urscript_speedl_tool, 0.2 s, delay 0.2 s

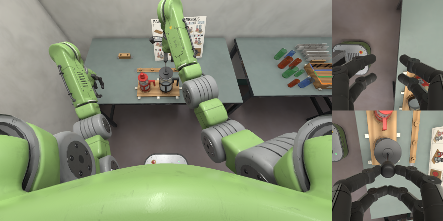R 16 529 548, 0 99 15, 0 -15 99, 17, tips 19 -15 145, 18 17 146, -18 4 141, -18 -5 140. L -377 611 388, 0 100 -1, -1 1 100, 38, tips 19 27 147, 18 -27 146, -18 -27 146, -18 27 147. Base. Head 0 66. Camera 871, 0 91 40, 100 0 0

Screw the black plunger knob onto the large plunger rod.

speedl(in_tool([0.004, 0.045, 0.017, 0.26, -0.01, 0.02]), a=5) # right
rq_move(251) # right
set_thumb([0.000, 0.000, 0.000]) # right
set_index([0.000, 0.000, 0.000]) # right
set_middle([0.000, 0.000, 0.000]) # right
set_ring([0.000, 0.000, 0.000]) # right
speedl(in_tool([0.000, 0.000, 0.000, 0.00, 0.00, 0.00]), a=5) # left
rq_move(178) # left
set_thumb([0.000, 0.000, 0.000]) # left
set_index([0.000, 0.000, 0.000]) # left
set_middle([0.000, 0.000, 0.000]) # left
set_ring([0.000, 0.000, 0.000]) # left
set_base([0.000, 0.000, 0.00])
set_head([0.00, 0.00])
